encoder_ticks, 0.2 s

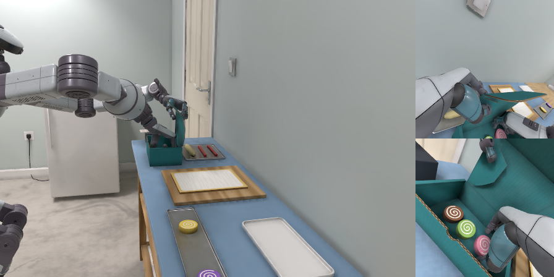R joints -35 140 57 105 58 -53 72, 824 -154 31, 1 -9 -100, 99 11 0, 45, tips 21 13 153, 21 102 155, 9 54 93. L joints 104 30 -55 75 102 -53 31, 914 -19 181, -28 -80 -53, -95 32 3, 1, tips 27 -46 151, 32 -68 153, 6 -66 154. Torso joints 275. Base. Camera 459 -1631 531, 35 90 -26, 94 -35 3
1646,3636,2693,3246,2705,1446,2873,45,21,13,153,21,102,155,9,54,93,3228,2390,1425,2901,3203,1449,2395,1,27,-46,151,32,-68,153,6,-66,154,275,0,0,2048

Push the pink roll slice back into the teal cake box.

1645,3636,2692,3242,2708,1449,2868,41,21,17,154,21,99,155,9,54,93,3223,2386,1418,2896,3199,1449,2395,0,26,-72,140,30,-52,145,6,-55,149,275,0,0,2048
